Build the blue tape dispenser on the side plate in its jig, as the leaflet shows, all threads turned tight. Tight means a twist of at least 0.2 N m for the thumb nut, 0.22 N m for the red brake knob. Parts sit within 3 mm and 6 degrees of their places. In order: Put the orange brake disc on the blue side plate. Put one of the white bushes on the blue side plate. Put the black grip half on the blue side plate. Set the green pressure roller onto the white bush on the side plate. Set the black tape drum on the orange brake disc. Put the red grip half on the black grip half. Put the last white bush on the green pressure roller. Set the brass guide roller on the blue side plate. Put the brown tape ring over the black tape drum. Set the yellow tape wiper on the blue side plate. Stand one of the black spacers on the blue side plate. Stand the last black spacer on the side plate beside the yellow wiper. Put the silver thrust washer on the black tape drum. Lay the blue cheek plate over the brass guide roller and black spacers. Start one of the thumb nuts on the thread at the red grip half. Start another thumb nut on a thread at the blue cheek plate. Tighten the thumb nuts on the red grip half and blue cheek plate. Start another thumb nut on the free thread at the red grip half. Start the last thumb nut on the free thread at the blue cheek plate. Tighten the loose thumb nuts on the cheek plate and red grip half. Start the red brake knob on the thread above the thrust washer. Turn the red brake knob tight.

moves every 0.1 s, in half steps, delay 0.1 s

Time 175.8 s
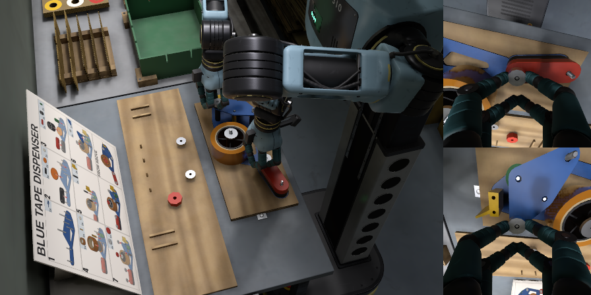C553 R490741475493600497537499407017t517483630i519517630m481505627r481495627e496672552 L520747433493600496543500410017t520516630i519483630m481496626r481505626e510631391

Rt502528485i498459471m500469475r500530476 Lt499472485i501541471m500528478r500471478
Rt501510496i499484493m500488493r500512493 Lt499490496i500517493m500511494r500489494
Rt500499500i500501500m500501500r500499500 Lt500501500i500499500m500499500r500501500
Rt500497500i500503500m500503500r500497500 Lt500503500i500497500m500497500r500503500
Rt500496500i500505500m500504500r500496500 Lt500504500i500495500m500495500r500504500
Rt501494501i500506500m500512502r500488502 Lt499506500i500494500m500488502r500511502
Rt501493501i500507501m500513503r500487503 Lt499507501m500487504r500512503
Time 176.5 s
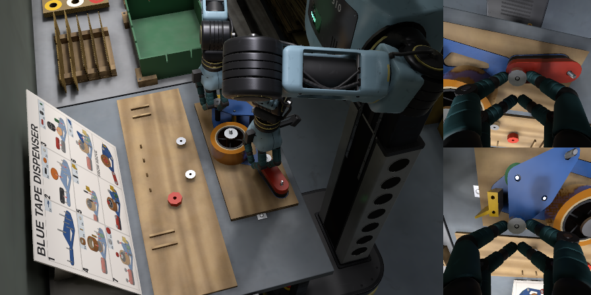C553 R490741475493600497536500407024t517480630i519520630m481508628r481492627e496672551 L520747433493600497543500410023t520519630i519480631m481493626r481509627e510631391

Rt501498501i500505501m500512503r500488503 Lt498507501i500498500m500488504r500511503
R502498498i500501500m500508502r500492502 Lt498506501m500492502r500507502
Ri500499500 Lt498505501m500495501r500505501
R502496498 L502500498m500497501r500503501
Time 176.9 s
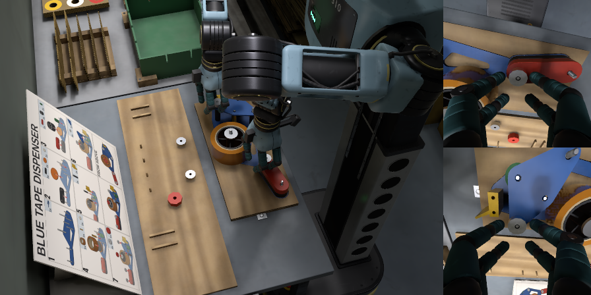C553 R490741475493600497536500407034t518475631i519525631m481521631r481479630e496672552 L520747433493600497542500409033t519525630i519476631m481480630r481521630e510631391

R502490498 L502492498
R502480498m500501500 L502482498t500502501
R502466498r500499500 L504466499t501498500
R502458498 L504458499t501496500
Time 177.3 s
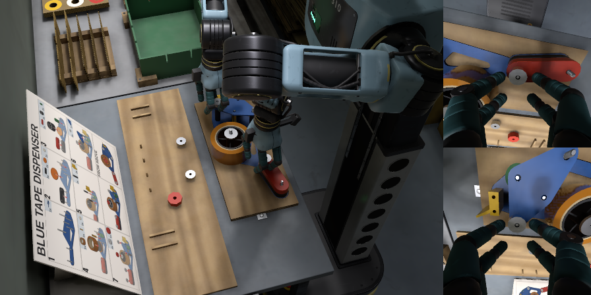C553 R489740475492600497536500407032t518476631i519524631m481523631r481477631e496671552 L520746433493600497542500409037t517529631i519476631m481477631r481524631e511630391

R502466498 L504466501
Lt500497500
hold
hold
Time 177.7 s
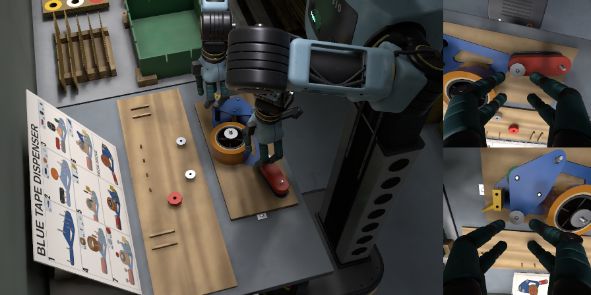C553 R490734475492600497536500407032t518476631i519524631m481524631r481476631e496670552 L520740433493600497542500409033t518525631i519476631m481476631r481524631e512625389

hold
R502498500 L502498498
R502488500e496486499 L502490498e500490500
R502472498e496470497 L502474498e500474500
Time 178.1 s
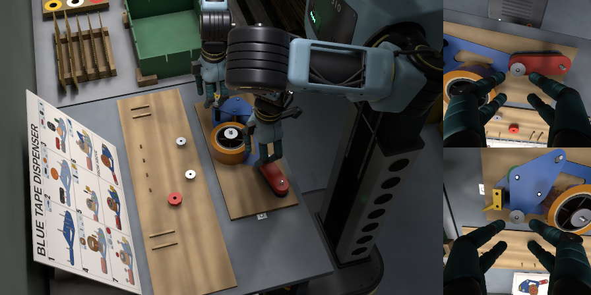C553 R489734475493600497536500407032t518476631i519524631m481524631r481476631e496670552 L520740433493600497543500409032t518524631i519476631m481476631r481524631e512625389

R502456498e496454497 L502458498e500458500
R504452499e498450498 L502452498e500452500
R504460499e500458498 L502460498e500460500
R502476498 L502476498
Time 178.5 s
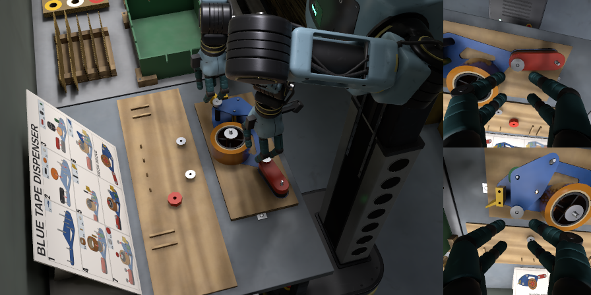C553 R489728475492600497536500407032t518476631i519524631m481524631r481476631e495663552 L520734433493600497543500409032t518524631i519476631m481476631r481524631e512619389

hold
hold
hold
hold
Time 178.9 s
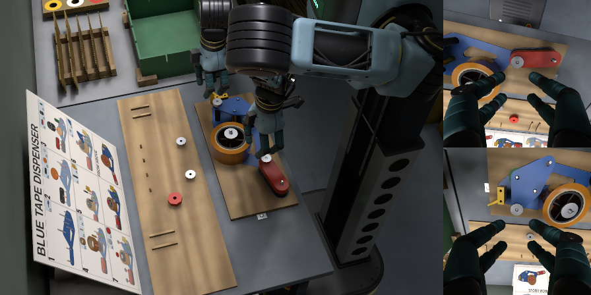C553 R489725475493600497536500407032t518476631i519524631m481524631r481476631e495660552 L520731433493600497543500409032t518524631i519476631m481476631r481524631e512616389

hold
L490504498500472502500t500503500i500497500m500496500r500503500
L474508496500444502500
L455516491500420500500m500497500r500503500
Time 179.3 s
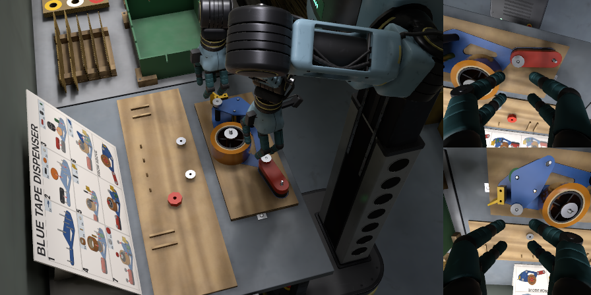C553 R490725475492600497536500407032t518476631i519524631m481524631r481476631e495660552 L519732433493600496550500413034t518525631i519475631m481475631r481525631e512616389

L439522488502408500500
L427526486502402500500e499566445
L420530483500398502500e502582439
L416534478500396500500e503580454
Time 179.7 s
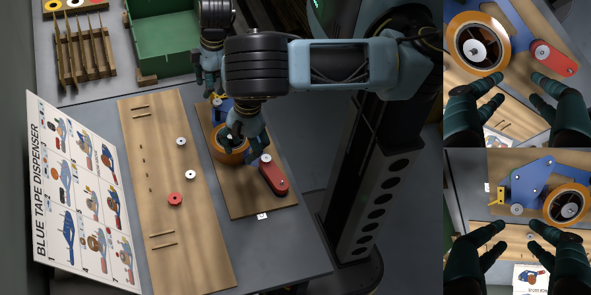C553 R489725475493600497536500407032t518476631i519524631m481524631r481476631e495660552 L508735432496600493588500453037t518527631i519473631m481473631r481527631e511623384

L414538478500394502500e502570474
L414540482500394502500e507578479
L415540484500396502500
L424540484500402502500
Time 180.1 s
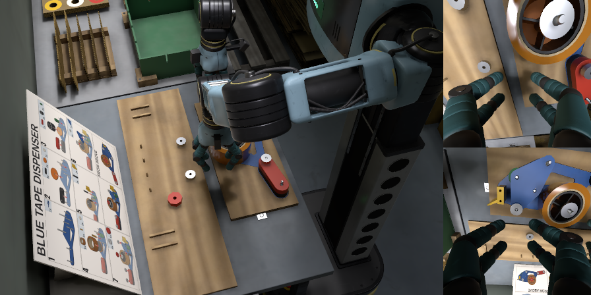C553 R489725475492600497536500407032t518476631i519524631m481524631r481476631e495660552 L493742428502600492599500515037t518527631i519473631m481473631r481527631e512637377

L435540486500410502500
L453538488500424502500
L469532493502440502500
L484520497501464504500
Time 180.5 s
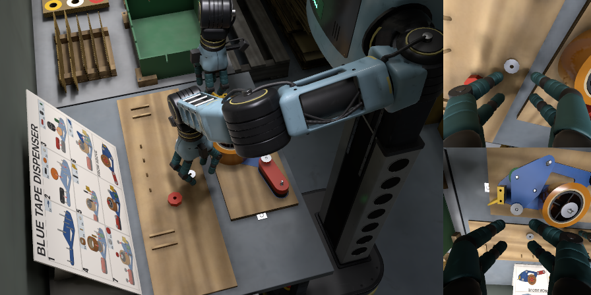C553 R489725475493600497536500407032t518476631i519524631m481524631r481476631e495660552 L482749426506600493578499563037t518527631i519473631m481473631r481527631e513647379

hold
L502502500500496502500
hold
hold
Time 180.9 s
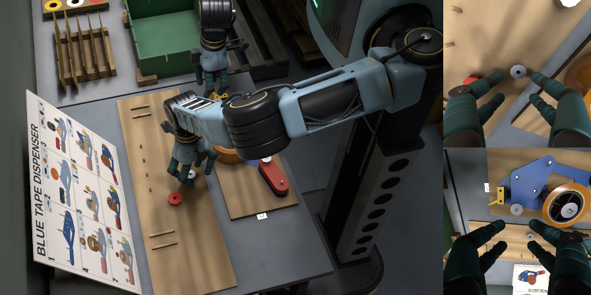C553 R489725475493600497536500407032t518476631i519524631m481524631r481476631e495660552 L480751426506600494570500571037t518527631i519473631m481473631r481527631e513650380

L502504498500514500500
L503510496500526500500
L503518496500524500500
L502522498
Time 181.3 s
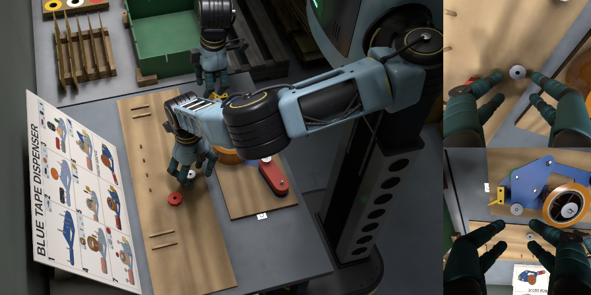C553 R489725475493600497536500407032t518476631i519524631m481524631r481476631e495660552 L480752426505600493576500565037t518527631i519473631m481473631r481527631e513650380

L502518498
L502512498
L502506498
hold
